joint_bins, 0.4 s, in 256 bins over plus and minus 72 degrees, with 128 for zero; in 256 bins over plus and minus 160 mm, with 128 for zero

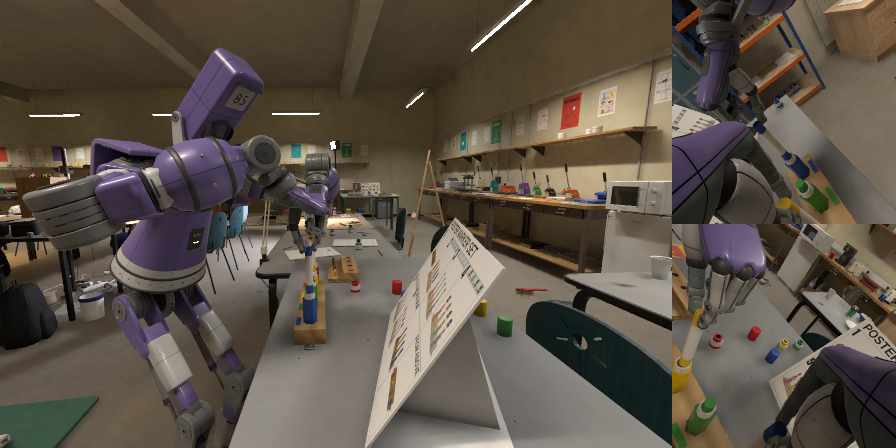R joints 102 51 -62 113 82 -71 9, 498 -104 1033, 0 1 -100, 63 77 1, 4, tips 16 33 124, 16 59 125, 7 45 65, -10 42 57. L joints 89 41 -47 123 81 -82 3, 427 42 1034, 1 -3 -100, -36 93 -3, 2, tips 15 -36 125, 15 -61 126, 7 -44 65, -10 -42 58. Torso joints 421. Base. Camera 805 -682 1181, -38 91 -15, 92 38 -1

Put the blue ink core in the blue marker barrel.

127 128 128 128 127 129 128 0 128 128 128 128 128 128 128 128 128 128 128 128 127 128 127 128 127 129 128 0 128 128 128 128 128 128 128 128 128 128 128 128 128 128 128 128
